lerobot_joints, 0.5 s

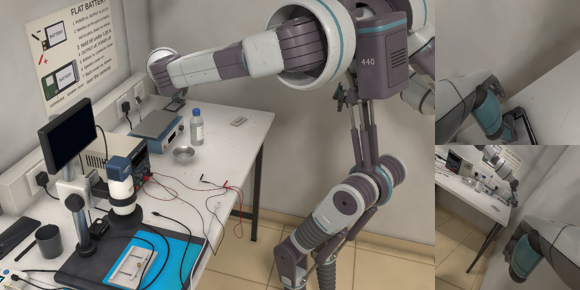R joints -34 13 43 138 79 -62 -53, 255 -387 76, 23 13 -97, 84 47 26, 0, tips 29 54 100, 26 60 154, 8 54 93. L joints 84 18 -82 54 85 -46 -32, 882 6 15, 3 8 -100, -50 87 6, 31, tips 24 -22 133, 25 -92 135, 9 -54 93. Torso joints 516. Base. Camera -591 1029 872, 64 -55 -53, -65 -76 0
{"right_j1.pos": -34.0, "right_j2.pos": 13.5, "right_j3.pos": 42.7, "right_j4.pos": 138.1, "right_j5.pos": 79.3, "right_j6.pos": -61.7, "right_j7.pos": -52.8, "right_grip.pos": 0, "right_thumb_x.pos": 29.2, "right_thumb_y.pos": 54.3, "right_thumb_z.pos": 99.8, "right_index_x.pos": 25.8, "right_index_y.pos": 59.6, "right_index_z.pos": 153.6, "right_middle_x.pos": 8.5, "right_middle_y.pos": 54.2, "right_middle_z.pos": 93.0, "left_j1.pos": 83.8, "left_j2.pos": 17.9, "left_j3.pos": -81.5, "left_j4.pos": 53.9, "left_j5.pos": 85.4, "left_j6.pos": -45.7, "left_j7.pos": -32.2, "left_grip.pos": 26, "left_thumb_x.pos": 24.0, "left_thumb_y.pos": -21.9, "left_thumb_z.pos": 133.0, "left_index_x.pos": 24.5, "left_index_y.pos": -91.8, "left_index_z.pos": 134.9, "left_middle_x.pos": 8.8, "left_middle_y.pos": -54.3, "left_middle_z.pos": 92.8, "t1.pos": 516.1, "forward.pos": 0.0, "left.pos": 0.0, "turn_left.pos": 0.0}

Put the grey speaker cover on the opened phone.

{"right_j1.pos": -34.0, "right_j2.pos": 13.5, "right_j3.pos": 42.7, "right_j4.pos": 138.1, "right_j5.pos": 79.3, "right_j6.pos": -61.7, "right_j7.pos": -52.8, "right_grip.pos": 0, "right_thumb_x.pos": 29.3, "right_thumb_y.pos": 54.9, "right_thumb_z.pos": 99.2, "right_index_x.pos": 25.1, "right_index_y.pos": 59.9, "right_index_z.pos": 153.7, "right_middle_x.pos": 8.4, "right_middle_y.pos": 54.2, "right_middle_z.pos": 93.4, "left_j1.pos": 83.7, "left_j2.pos": 16.9, "left_j3.pos": -81.7, "left_j4.pos": 52.7, "left_j5.pos": 84.6, "left_j6.pos": -45.2, "left_j7.pos": -32.0, "left_grip.pos": 29, "left_thumb_x.pos": 22.5, "left_thumb_y.pos": -19.8, "left_thumb_z.pos": 139.1, "left_index_x.pos": 23.5, "left_index_y.pos": -95.2, "left_index_z.pos": 139.9, "left_middle_x.pos": 8.8, "left_middle_y.pos": -54.4, "left_middle_z.pos": 92.9, "t1.pos": 516.1, "forward.pos": 0.0, "left.pos": 0.0, "turn_left.pos": 0.0}
